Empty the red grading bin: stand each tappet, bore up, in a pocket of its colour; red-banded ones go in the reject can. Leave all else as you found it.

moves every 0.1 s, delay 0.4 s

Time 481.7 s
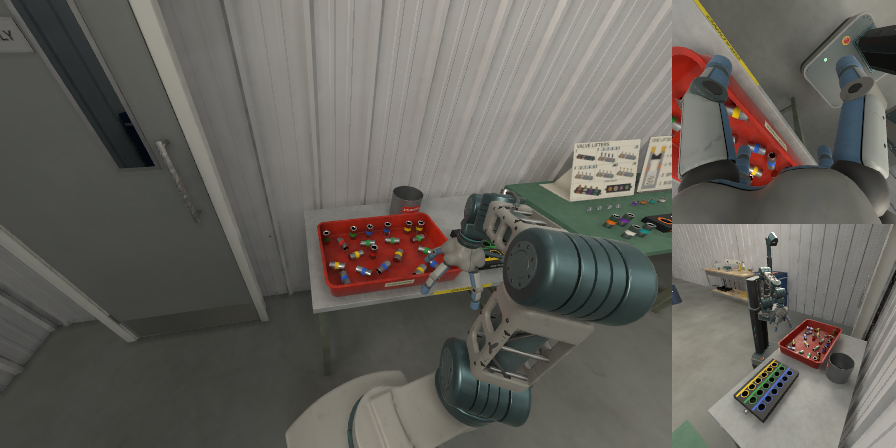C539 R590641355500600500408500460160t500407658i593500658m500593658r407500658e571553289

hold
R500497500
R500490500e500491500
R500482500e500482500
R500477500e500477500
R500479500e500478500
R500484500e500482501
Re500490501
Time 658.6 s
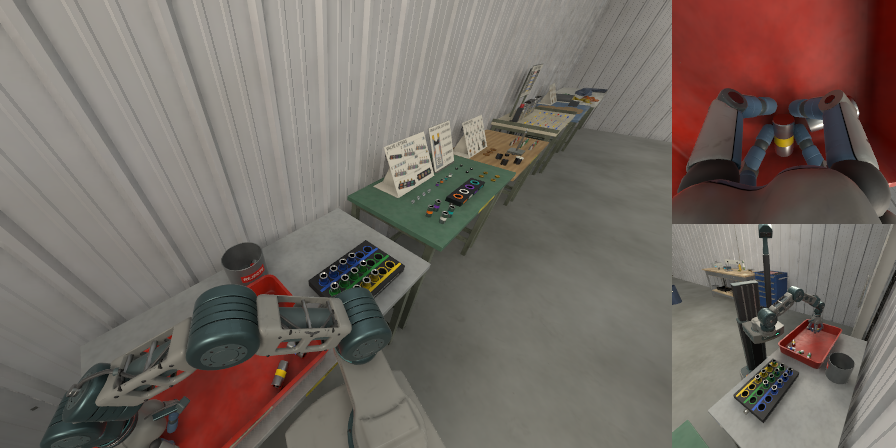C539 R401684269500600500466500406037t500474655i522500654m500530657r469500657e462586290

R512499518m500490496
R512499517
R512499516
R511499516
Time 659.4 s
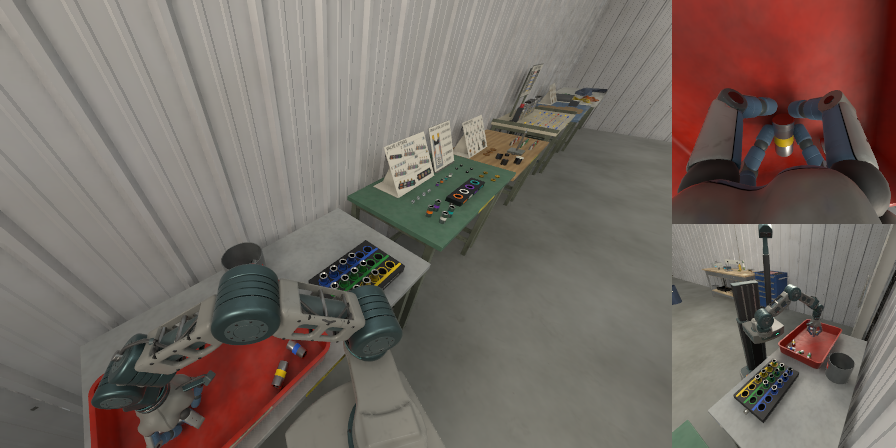C539 R410684282500600500467500406037t500474655i521500654m500530657r469500657e469581296

R497494499t500495501r493500501
R492489496m500503500r497500500
R483483491r499500500
R474480488500500501500t500499500i502500500m500501500r499500500
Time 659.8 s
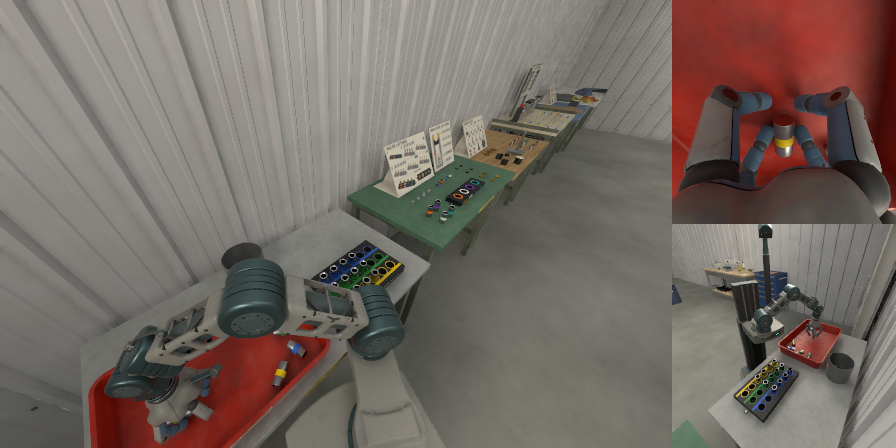C539 R412684285500600500467500406053t500463657i534500656m500536657r464500657e471580298

R470484486
R471492486t500499500
R478499489
R486503494
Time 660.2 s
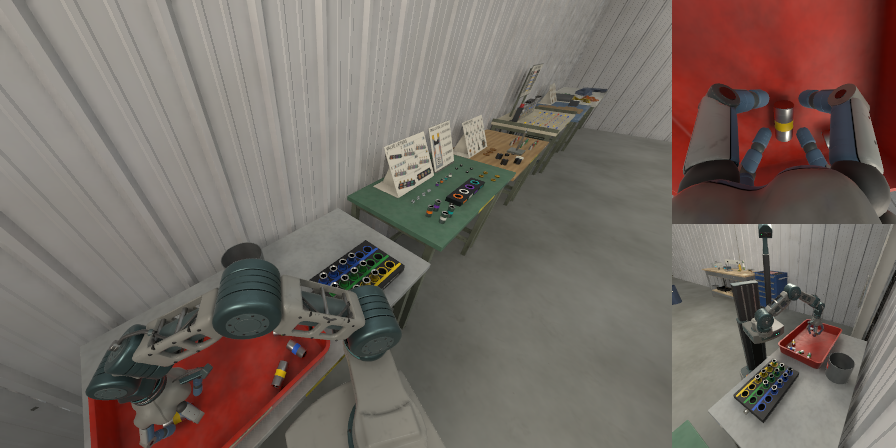C539 R407678282500600500467500406061t500460658i539500658m500540657r460500657e470580298

R494503498499500501500
hold
R500500500
hold
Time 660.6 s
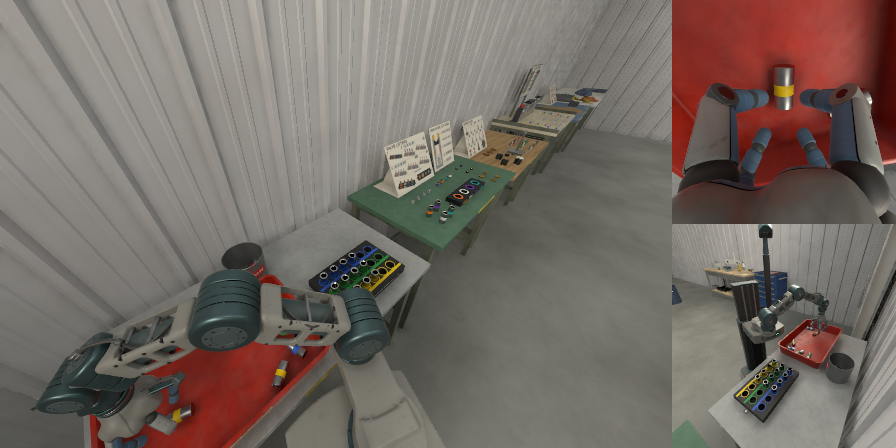C539 R396676277499600500467500406062t500459658i541500658m500540658r459500658e462582294

hold
R500505499500499500500
R500510499
R500515499501499500500
R500517500t500506500i494500500m500494500r506500500
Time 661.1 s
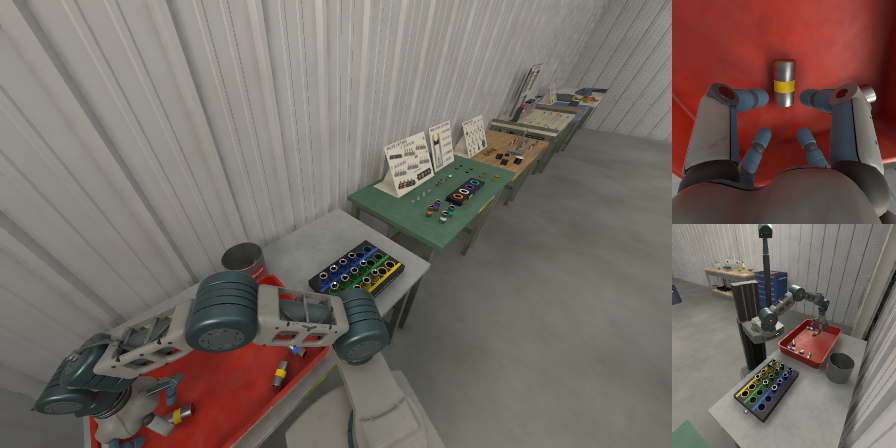C539 R395676277499600499466499406062t500459658i541500658m500540658r459500658e461583294

R500515499t500512500i488500500m500488500r512500500e499511499
R500510500t500512500i488500500m500488500r512500500e500508500
Rt500511500i488500500m500488500r512500500
R500502500t500501499i497500499m500498499r502500499
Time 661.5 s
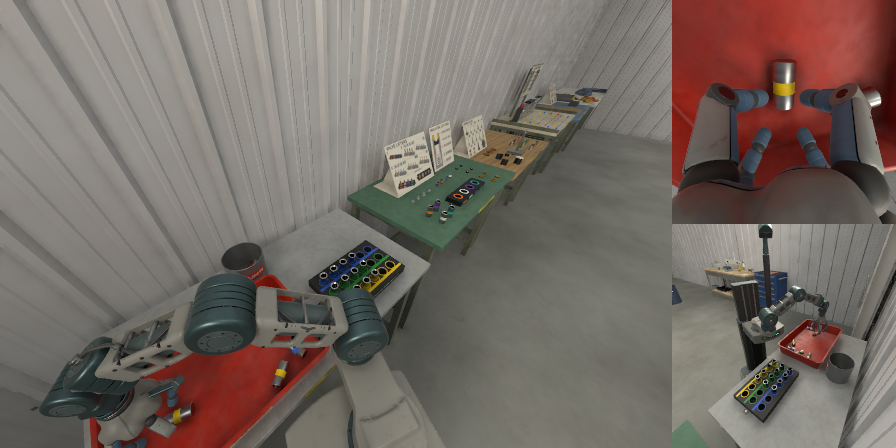C539 R395680277499600499467499405062t500459658i541500658m500540658r459500658e460585294

Rt500503497i494500496m500497497r503500497
hold
hold
R500499500
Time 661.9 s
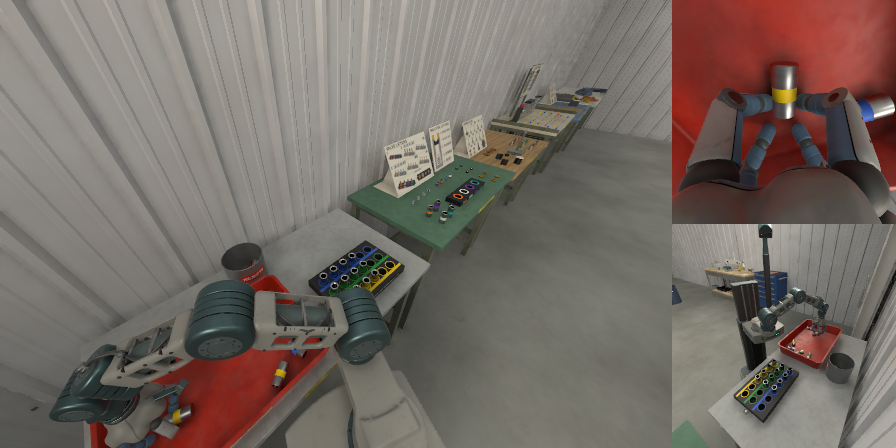C539 R395684277499600500468499405040t500469659i532500658m500528658r472500658e459588293

R500495500
R500490500
R500483500
R500479500500500499500
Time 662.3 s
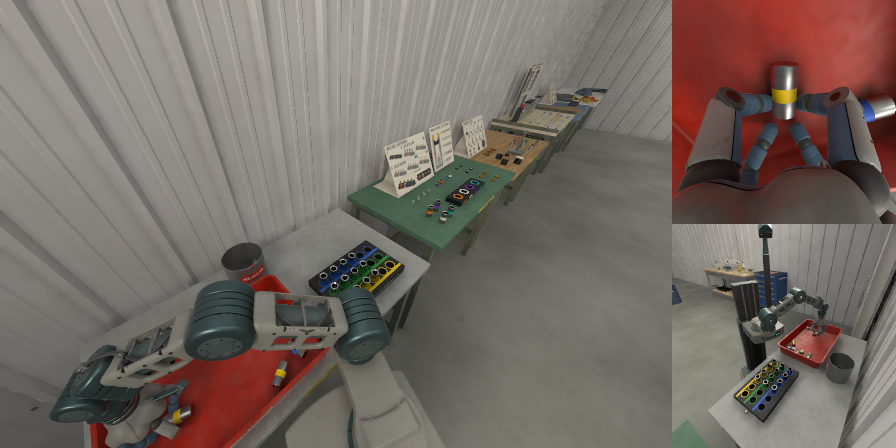C539 R395685276499600500468499405037t500469657i532500657m500525655r474500655e459588293

R500474500502500497500
R499471500503500495500
R499468499503500493500
R499468499503500493500
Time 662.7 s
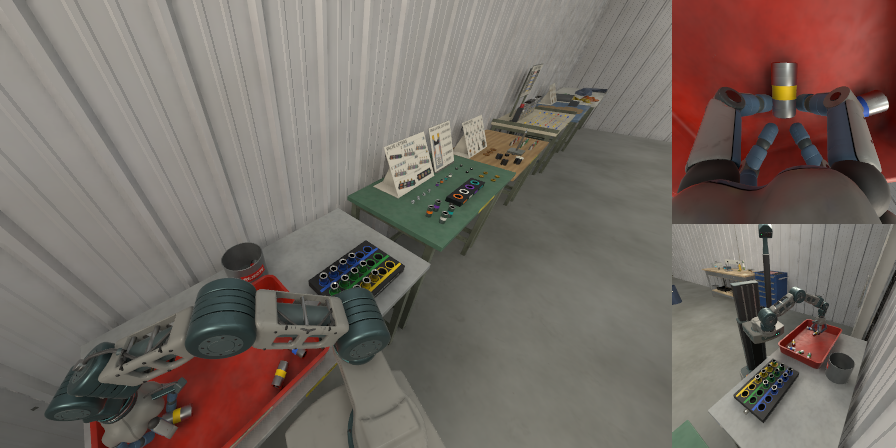C539 R395681276498600500468499405037t500469657i532500657m500525655r475500655e460586293

R500471499503500493500
R500475499503500494500
R499482500503500495500
R500489499
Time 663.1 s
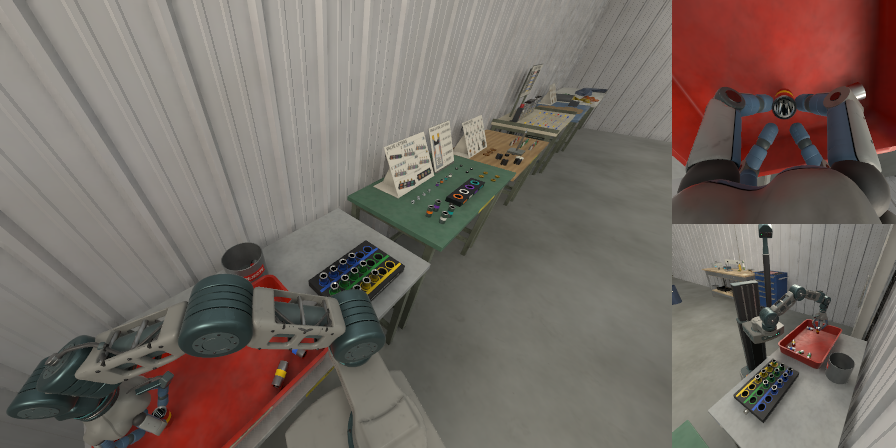C539 R395670276504600503468504405037t500469657i532500657m500525655r475500655e459583292

R500495499501500498500
R501498500
hold
hold
